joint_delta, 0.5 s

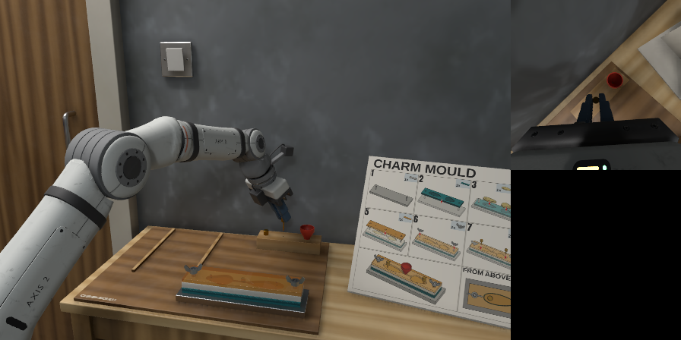R joints -9 43 59 -14 50 -153, 831 80 98, 48 -11 -87, -21 -98 0, 11. Torso joints 321. Base. Camera 50 -509 498, 72 63 -28, 66 -75 0

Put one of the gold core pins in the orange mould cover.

R462348697401510717495 B500500500
